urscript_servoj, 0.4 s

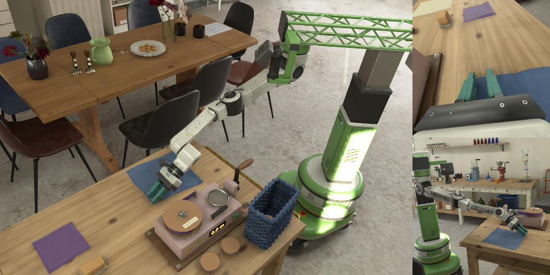R joints -34 77 -84 21 -123 27 28, 913 626 882, 61 55 -57, 67 -74 0, 26. Torso joints 382. Camera 712 1565 1966, 0 -78 -63, -100 -5 5
servoj([-0.5874, 1.3382, -1.4617, 0.3603, -2.1555, 0.4737, 0.4868])
rq_move(185)
set_torso([0.382])

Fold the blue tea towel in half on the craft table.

servoj([-0.5925, 1.3347, -1.4592, 0.3512, -2.1538, 0.4688, 0.4829])
rq_move(196)
